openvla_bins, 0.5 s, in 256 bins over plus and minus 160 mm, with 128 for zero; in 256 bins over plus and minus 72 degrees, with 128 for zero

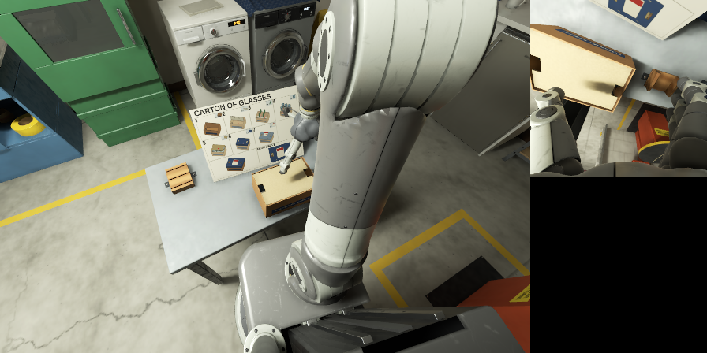R 142 -77 761, 6 62 78, 76 -54 37, 152, tips 0 -103 169, 30 102 171, 0 102 171, -30 102 171. Base. Camera 772, 0 -54 -84

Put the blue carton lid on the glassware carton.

178 52 177 158 102 86 236 128 152 138 128 115 134 128 115 135 128 114 135 128 128 128
